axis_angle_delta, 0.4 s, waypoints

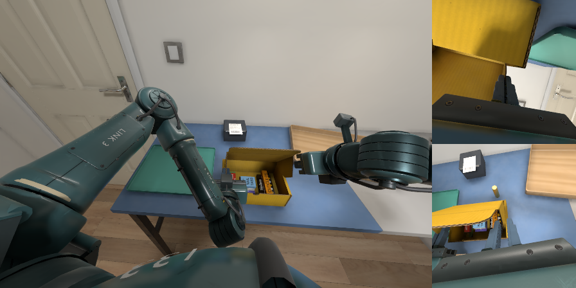R 444 -133 195, 61 18 -77, 32 -95 3, 14. L 423 81 110, 93 22 -31, -23 97 -2, 2. Base. Head 17 40. Camera 110 24 502, 73 22 -64, 28 -96 0

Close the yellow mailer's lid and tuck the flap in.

right position: 2.3 -3.5 8.4; rotation: -0.42 0.20 0.89 28.2; gripper: 5.2
left position: 0.0 0.0 -0.3; rotation: 0.10 0.97 0.20 0.9; gripper: 0.0
base: 0.0 0.0 0.0
head: 0.1 -0.1
